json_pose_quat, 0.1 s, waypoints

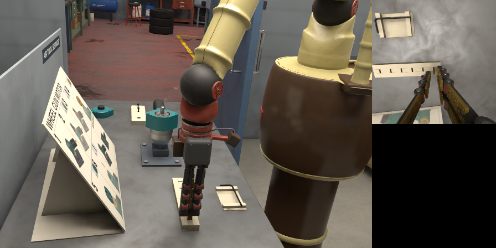R 400 545 60, 1 0 -100, -26 97 0, 16. Base. Camera 365 1201 527, 8 -92 -39, -99 -12 8
{"arm": {"position": [0.400, 0.545, 0.060], "rotation": [0.003, -0.132, 0.991, 0.001], "gripper": 0.016}, "base": [0.000, 0.000, 0.000]}

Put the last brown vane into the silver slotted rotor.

{"arm": {"position": [0.399, 0.546, 0.061], "rotation": [0.004, -0.132, 0.991, 0.001], "gripper": 0.000}, "base": [0.001, 0.000, 0.000]}
